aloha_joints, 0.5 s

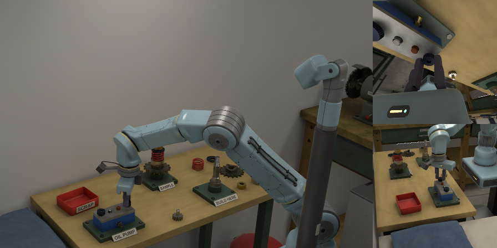R joints -61 42 -35 85 7 71 133, 500 366 83, 0 1 -100, 73 -68 -1, 23. Torso joints 449. Base. Camera -824 1228 1029, 71 -58 -40, -61 -79 6
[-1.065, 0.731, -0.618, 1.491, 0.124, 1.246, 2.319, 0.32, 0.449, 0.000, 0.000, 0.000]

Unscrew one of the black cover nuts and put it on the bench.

[-0.882, 0.692, -0.284, 1.443, -0.118, 1.207, 1.350, 0.00, 0.449, 0.000, 0.000, 0.000]
